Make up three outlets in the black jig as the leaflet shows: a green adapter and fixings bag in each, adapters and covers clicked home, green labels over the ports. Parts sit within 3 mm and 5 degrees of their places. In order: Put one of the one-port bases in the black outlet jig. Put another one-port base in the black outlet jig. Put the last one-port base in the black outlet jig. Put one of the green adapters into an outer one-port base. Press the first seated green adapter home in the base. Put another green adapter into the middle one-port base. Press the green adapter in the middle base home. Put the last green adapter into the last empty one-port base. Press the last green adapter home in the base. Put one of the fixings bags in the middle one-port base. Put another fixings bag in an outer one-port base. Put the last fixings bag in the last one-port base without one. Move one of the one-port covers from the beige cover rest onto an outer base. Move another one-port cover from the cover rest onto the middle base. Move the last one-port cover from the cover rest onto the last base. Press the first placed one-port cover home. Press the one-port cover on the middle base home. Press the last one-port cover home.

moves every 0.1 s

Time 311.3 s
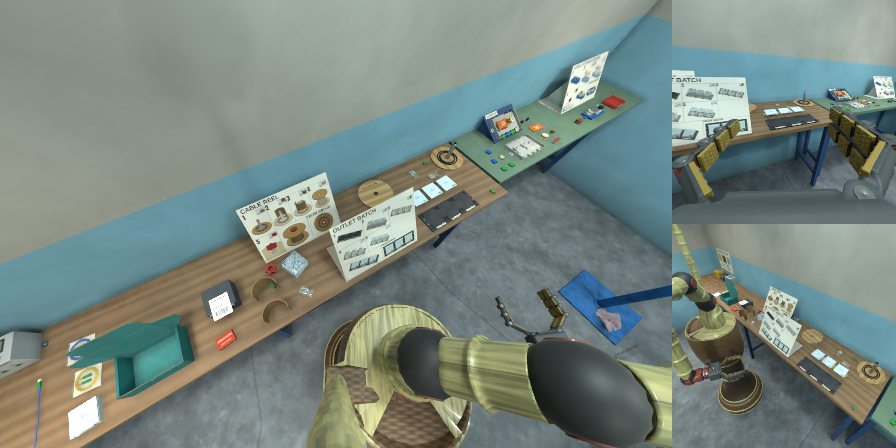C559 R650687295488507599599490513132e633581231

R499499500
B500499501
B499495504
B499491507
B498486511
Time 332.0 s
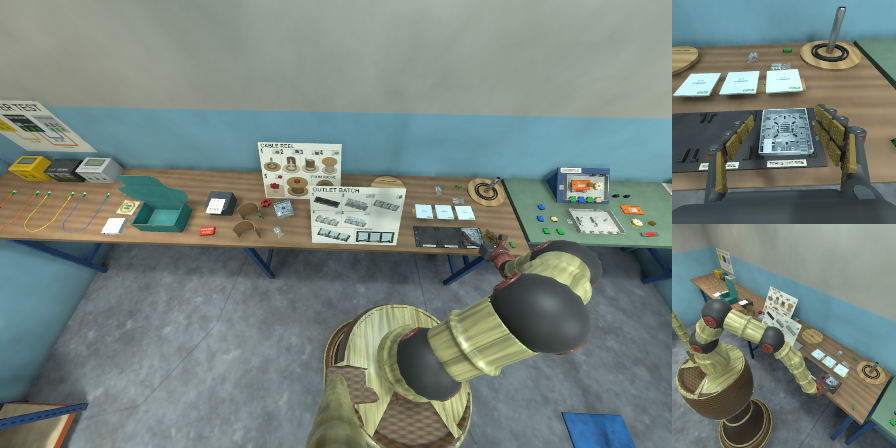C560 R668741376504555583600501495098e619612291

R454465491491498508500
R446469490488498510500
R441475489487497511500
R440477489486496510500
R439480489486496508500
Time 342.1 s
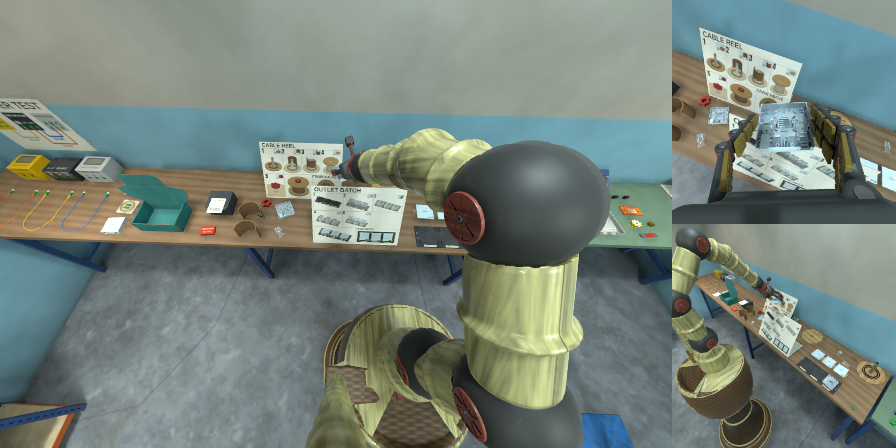C560 R514656404486572568593487533085e542538278

R566500486495502502500
R566502486496502503500
R566505486497502503500
R565506486498503504500
R564508487500504504500
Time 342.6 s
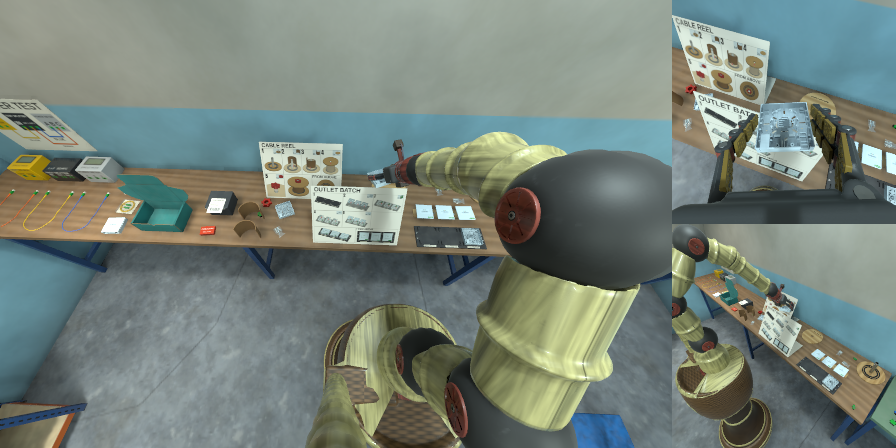C560 R545658398484575564595494531085e551538274

R564509487502504504500
R563510487503504504500
R563512487504505504500
R562515488505506503500
R561517488506506503500
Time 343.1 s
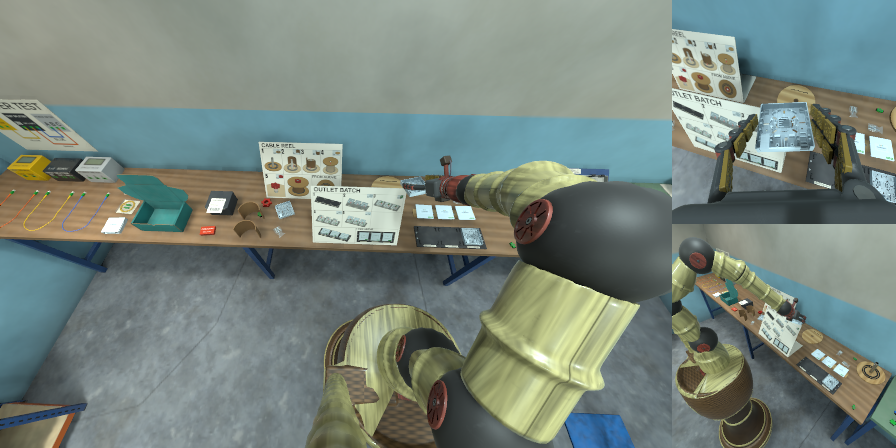C560 R581665391482570569597502524085e561546273

R560520488507507502500
R559523488507507501500
R557526488507508500500
R555530489507508499500
R552535489507508498500
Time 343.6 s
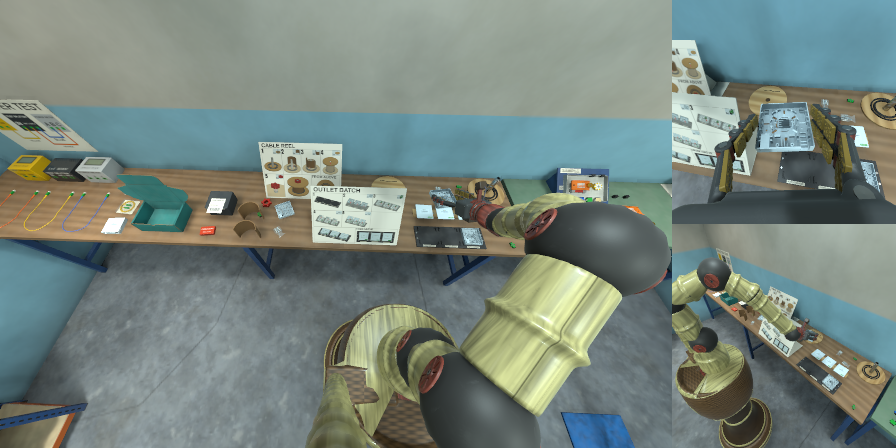C560 R612679385488560579599503513085e574560277

R549539490507508498500
R544543490505508497500
R539548491504507497500
R533552492502506497500
R528555494501506498500
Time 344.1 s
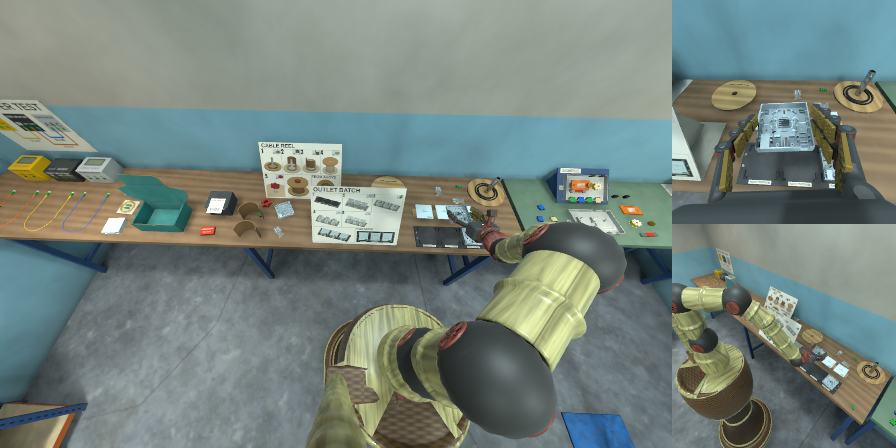C560 R635704381499553585600499502085e590581283

R523557495500505499500
R516560495500504500500
R509559496499503500500
R504555497498502501500
R501542499498502501500
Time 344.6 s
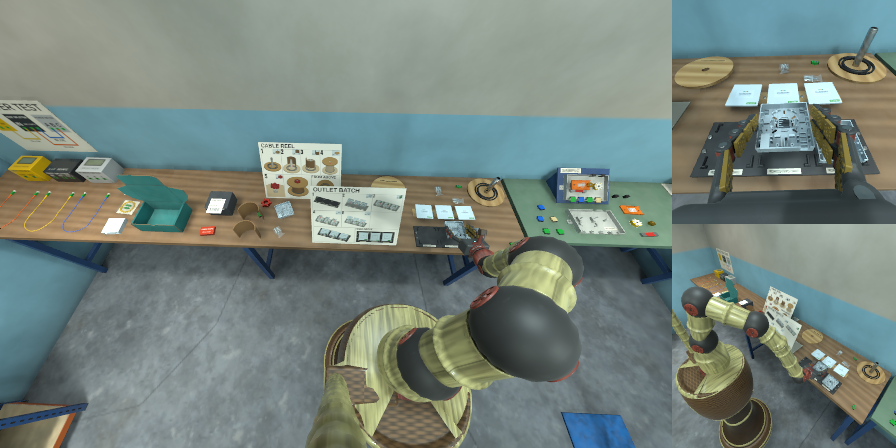C560 R644735379503553585600500497085e602606289

R499528499e510521511
R497513499499501500500e507509508
hold
hold
hold
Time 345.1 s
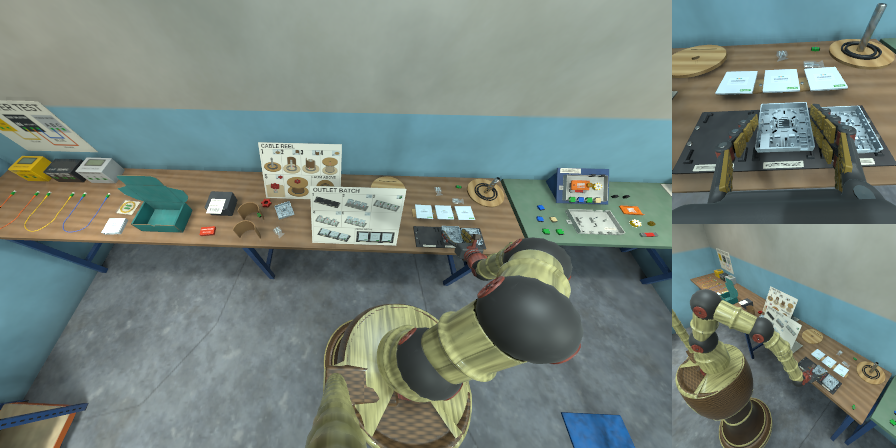C560 R644744378504554584600500495085e605612292

hold
hold
R499499500
R498499500
R497499500
hold
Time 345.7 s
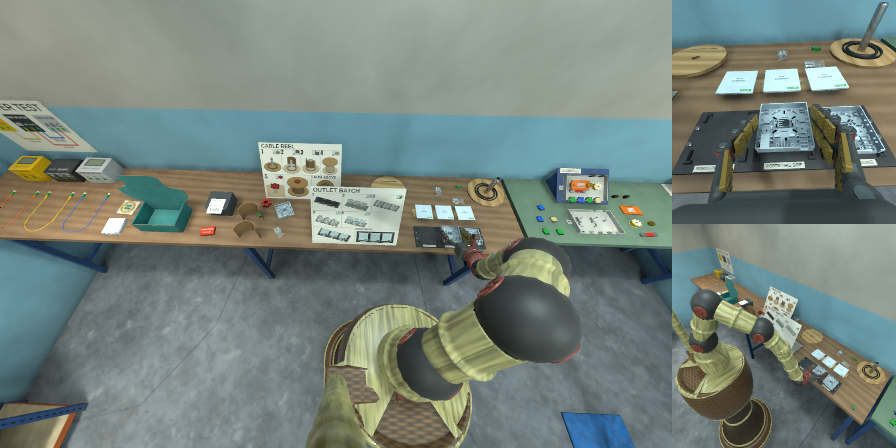C560 R643744379504554584600500495085e605612292

hold
hold
R499500497500499500500
R498502495
R498503496
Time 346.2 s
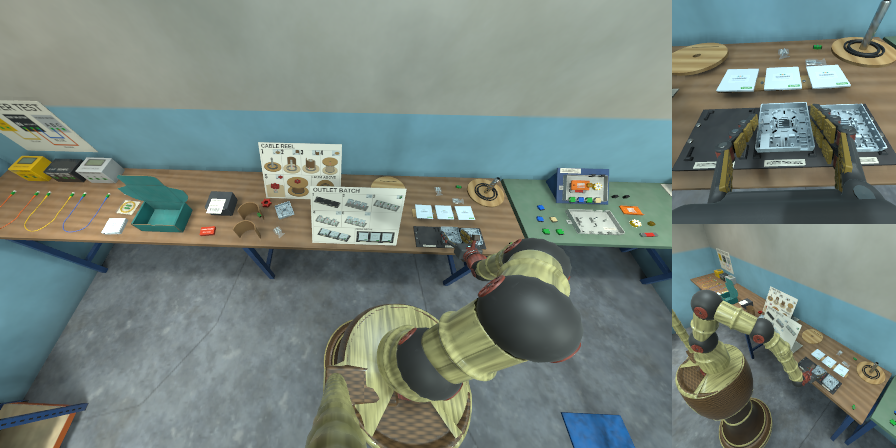C560 R643745378503555584600500496085e605613292

R498503498
R499503499
R499502499
R499500499
R499499499
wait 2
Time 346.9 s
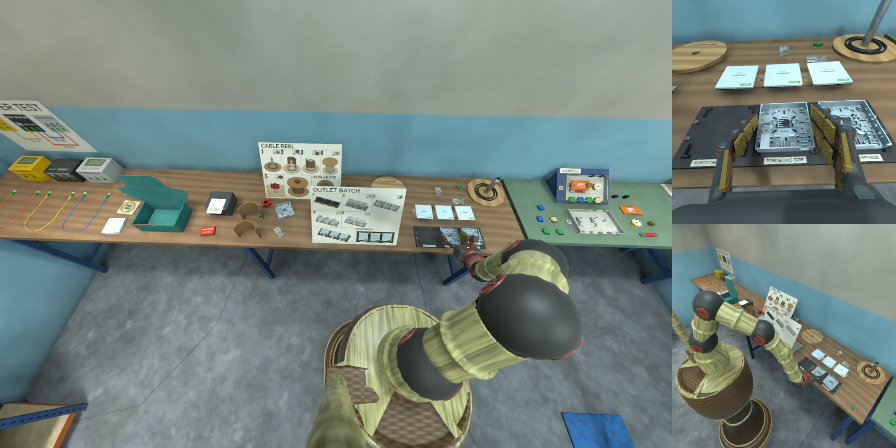C560 R643747378503555584600501496085e606615293

R499499499500500500510
R499499499500500500507
hold
hold
hold
hold
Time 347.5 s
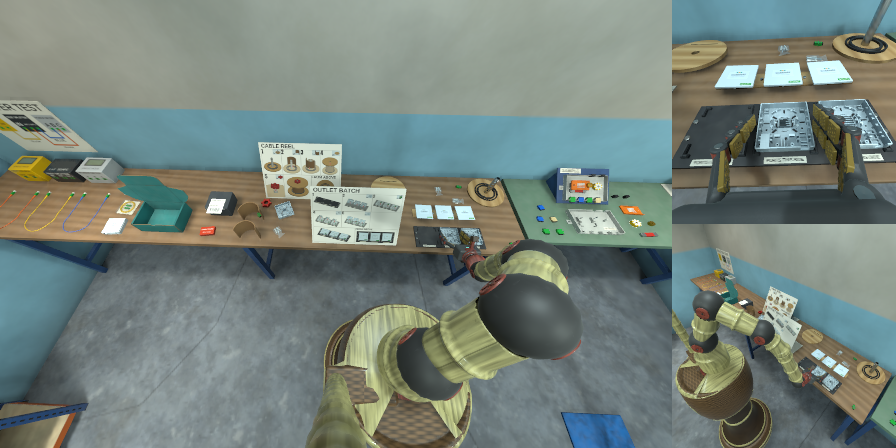C560 R643748378503555584600501496092e606615292

R499491499500500499500
R499480499501500499500
R489469498499499501500
R470463493496497506500
R455462491493496510500
